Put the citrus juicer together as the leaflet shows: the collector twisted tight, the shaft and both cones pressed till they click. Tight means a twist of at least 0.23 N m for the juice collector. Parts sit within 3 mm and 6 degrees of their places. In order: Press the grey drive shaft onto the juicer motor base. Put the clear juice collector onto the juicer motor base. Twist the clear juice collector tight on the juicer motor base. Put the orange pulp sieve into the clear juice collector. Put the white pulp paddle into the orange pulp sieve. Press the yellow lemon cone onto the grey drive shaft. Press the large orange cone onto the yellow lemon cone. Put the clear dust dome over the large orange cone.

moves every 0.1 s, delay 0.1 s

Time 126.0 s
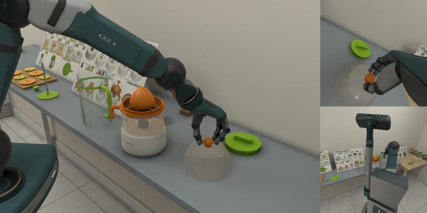C526 R530612429500600500597500522027t515524625i524566626m506566625e427518402

Rt500505500i500494500m500495500
Rt500502500i500494500m500495500
Rt500505499i499497499m500498499
Rt501511497i499496498m500497498
Rt502518495i498494497m500495497
R500499499m500494497
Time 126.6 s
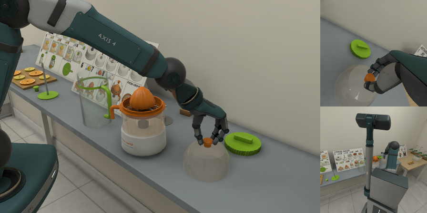C526 R530612429500600500597500522020t515527624i524563625m507563625e427518402

R500495499t501517495i499491497m499492497
R500489500t501516496
R500482500
R499475500m500492497
R499467501
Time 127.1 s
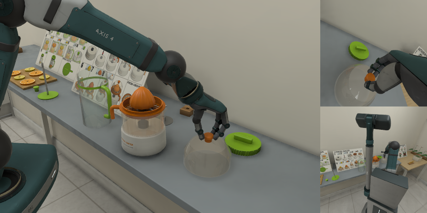C526 R530606429500600500597500522020t515528624i524562625m506563625e424517401

R497460502
R495453503500499500500
R492449505500498500500
R488449508500498501500
R484451511500497501500
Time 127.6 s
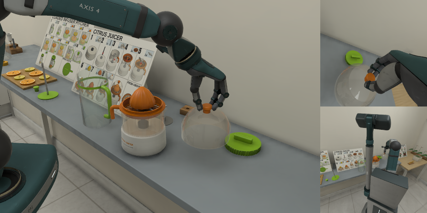C526 R526581431500600500597500524020t515528624i525562625m506563625e414514399

R479454514500496500500
R474456517500495500500
R469462520500494500500
R465468523500493500500
R461475526500491501500
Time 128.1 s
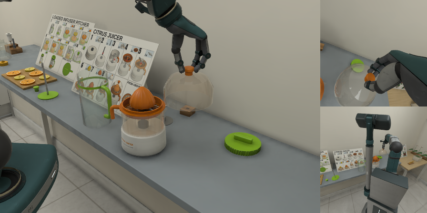C526 R512560440501600500594499534020t515528624i525562625m506563625e402513397

R458481528500490501500
R457489530500490501500
R457495530500489501500
R461501527500490500500
R467505523501492500500
